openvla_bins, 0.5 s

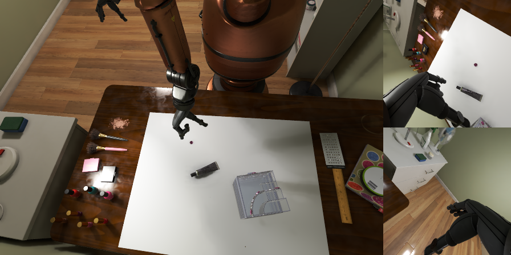R -316 -438 822, 9 44 89, -99 -8 14, 81, tips 13 -10 103, 18 89 104, 3 90 105, -11 90 102. L 4 13 698, 59 62 51, 80 -45 -38, 61, tips 13 11 103, 13 -89 104, 5 -37 63, -8 -34 55. Camera 817, -9 -44 -89

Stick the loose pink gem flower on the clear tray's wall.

128 128 128 128 128 128 255 128 128 128 128 128 128 128 128 128 128 128 128 131 135 180 132 52 104 192 128 128 128 128 128 128 128 128 128 128 128 128
